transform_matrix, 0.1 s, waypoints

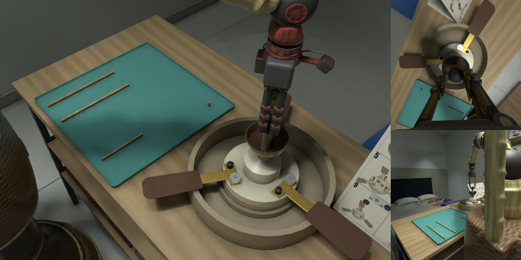R 651 -485 256, 0 0 -100, -80 -60 0, 40. Base. Camera 169 -857 868, 40 54 -74, 79 -61 -1
matrix: 0.602 -0.799 0.003 0.651 -0.799 -0.602 -0.003 -0.485 0.004 -0.001 -1.000 0.256; gripper: 0.040
base: 0.000 0.000 0.000

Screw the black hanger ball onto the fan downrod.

matrix: 0.602 -0.799 0.003 0.651 -0.799 -0.602 -0.003 -0.485 0.005 -0.001 -1.000 0.253; gripper: 0.001
base: 0.000 0.001 0.000
